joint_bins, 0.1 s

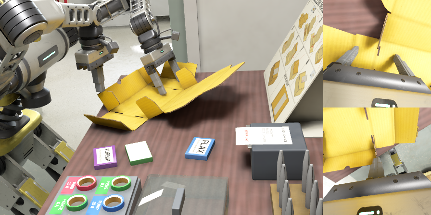R joints 133 23 -103 122 -53 75 -76, 276 -40 899, 0 1 -100, -26 -97 -1, 0. L joints 115 46 -109 123 83 -68 63, 438 136 838, 40 -11 -91, -27 -96 0, 102. Torso joints 228. Base. Camera 793 -1135 1377, -27 86 -42, 96 25 -9

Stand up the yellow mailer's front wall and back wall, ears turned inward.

126 129 127 124 126 130 124 1 128 128 128 128 128 128 128 237 128 128 128 128
